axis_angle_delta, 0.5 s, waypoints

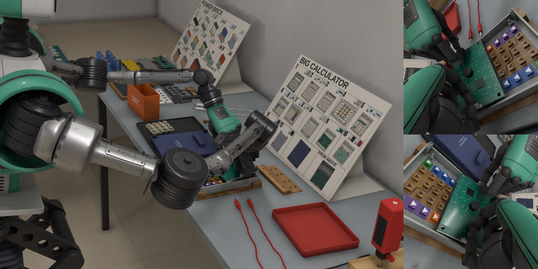R 608 -69 844, 14 -2 -99, 11 99 0, 0, tips 17 38 105, 20 53 109, 6 45 63, -10 43 56, -22 42 51. L 608 58 846, 15 1 -99, -12 99 0, 0, tips 17 -38 106, 19 -53 108, 7 -45 63, -10 -43 56, -22 -42 51. Base. Camera -77 -1232 1618, 39 81 -44, 91 -41 5

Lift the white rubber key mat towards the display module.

right position: 0.3 0.0 0.0; rotation: -0.21 -0.98 0.05 0.6; thumb: 0.4 1.1 -0.6; index: 0.2 -1.2 -0.9; middle: 0.0 0.0 0.0; ring: 0.0 0.0 0.0; little: 0.0 0.0 0.0
left position: 0.3 0.1 -0.1; rotation: -0.03 -0.98 0.22 0.6; thumb: 0.2 -1.1 -0.7; index: 0.2 1.1 -0.8; middle: 0.0 0.0 0.1; ring: 0.0 0.0 0.0; little: 0.0 0.0 0.0
base: 0.0 0.0 0.0
